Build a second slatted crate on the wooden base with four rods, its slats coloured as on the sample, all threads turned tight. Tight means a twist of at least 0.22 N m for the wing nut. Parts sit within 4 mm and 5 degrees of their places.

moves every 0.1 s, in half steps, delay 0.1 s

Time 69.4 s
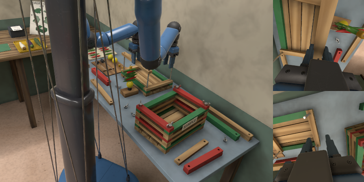C534 R555662571500600500555500417042e521619500 L507668587500600500417501444029e441617542

L498510499
L500510500
L500510500
L500508500
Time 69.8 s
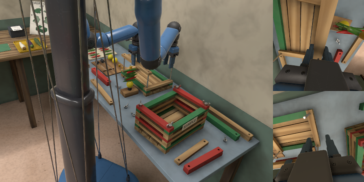C534 R555662571500600500555500417042e521619500 L507671586500600500417500444029e440617542

hold
hold
hold
L500510500
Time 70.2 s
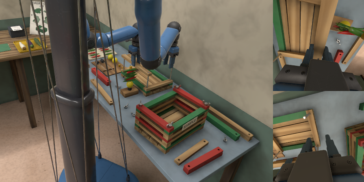C534 R555662571500600500555500417042e521619500 L507672587500600500417500444029e440617542

L500526500
L500546500
L500564500
L500570500
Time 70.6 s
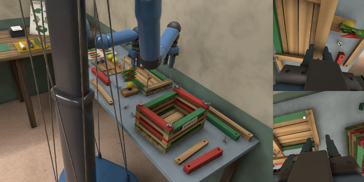C534 R555662571500600500555500417042e521619500 L507680587500600500417500444029e441617542

L500568500
L498552499
L498532499500500500513
L500514500
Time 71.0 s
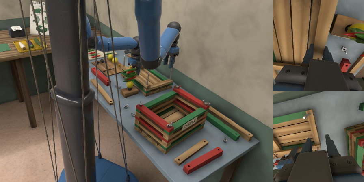C534 R555662571500600500555500417042e521619500 L507693587500600500417500444029e442616543

hold
L500500500
hold
hold
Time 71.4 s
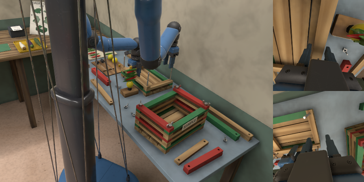C534 R555662571500600500555500417042e521619500 L507695587500600500417500444042e443616544

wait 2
R508502491500494500500 L498484499
R520508480499486502500 L498464499
R537514460496476505500 L500438500
R554520444495468506500 L500414500
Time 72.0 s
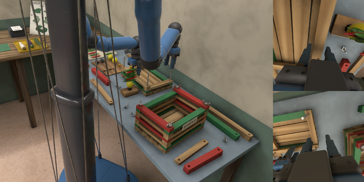C534 R558663569499600499560500420042e522620499 L507691587500600500417500444042e442616543

R569528430493460508500 L490400505500498500500
R577532421491452508500 L477400514500492500500
R579532418489450506500 L454422532499484502500
R581530419489450504500 L430450548499478502500
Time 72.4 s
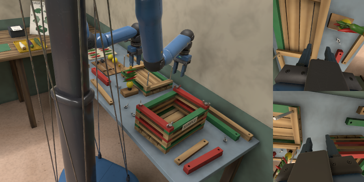C534 R572669554494600493581500441042e525620496 L505670588501600501419501441042e439617542

R582530418489450504500 L407474562499472502500
R582530418487448502500 L392490570499466502500
R584530419489448501500 L387496572500464500500
R585530417487450500500 L390498572502466501500
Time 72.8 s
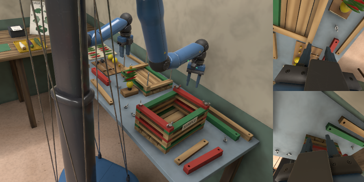C534 R590676536495598483597501476042e532619495 L485663601500600500433500426042e431619544

R588530417486450498500 L402498564500470503500
R588530417487450497500 L416498554500474503500
R588530420488450495500 L440498538502480501500
R587530421488450495500 L463498524500488500500
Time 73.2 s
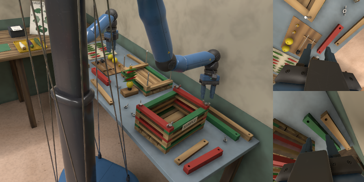C534 R609683517503596473599501515042e539617493 L464662615500600500452500412042e425619547

R583530426488452495500 L482500511
R573532434490458494500 L495500503
R556532451492468493500 L500500500502500501500
R537528469495478496500
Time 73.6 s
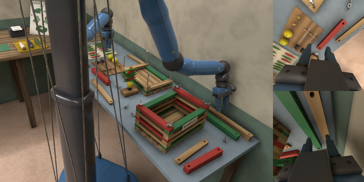C534 R627691501516594469588501548042e546614491 L458662618500600500457500410042e424619548

R520520486498488496500
R505512497
R499506502
hold
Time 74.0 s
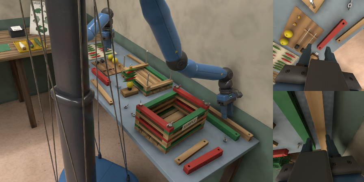C534 R632696496521593469582500557042e549613490 L459662618500600500457500410042e424619548

hold
hold
R503502500
R504504501
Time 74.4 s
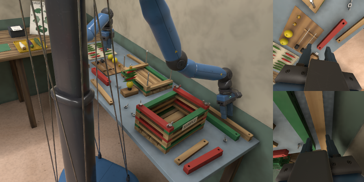C534 R632696497522593469582500557042e549613490 L459662618500600500457500410042e424619548

R505506504
R506512505
R506520505
R503526503
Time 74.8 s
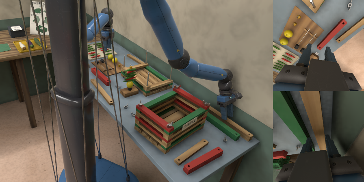C534 R634699498522593469582500557042e552612491 L459662618500600500457500410042e424619548

R502522501
R500516500500500500460
R500510500500500500460
R500504500500500500460
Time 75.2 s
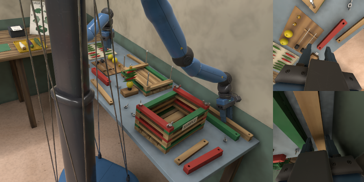C534 R634703498522593469582500557042e556609493 L459662618500600500457500410042e424619548

R498500499500500500464
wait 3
R500500500
hold
hold
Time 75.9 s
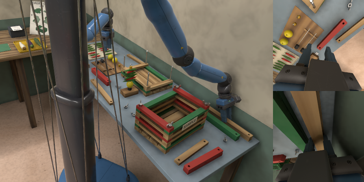C534 R634704498522593469582500557029e556609493 L459662618500600500457500410042e424619548

R500484500
R498466499
R491440498
R481416497
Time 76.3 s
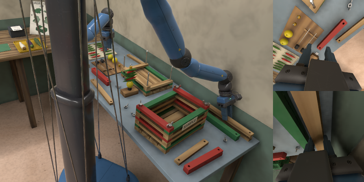C534 R634698498522593469582500557029e553611492 L459662618500600500457500410042e424619548

R468400494
R460390492
R455394490
R455404490
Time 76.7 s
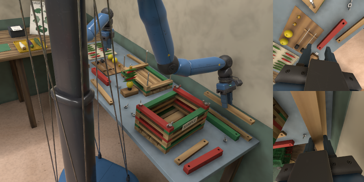C534 R626676496522593470582499557029e540617487 L459662618500600500457500410042e424619548

R464428493
R477454496
R489476498
hold
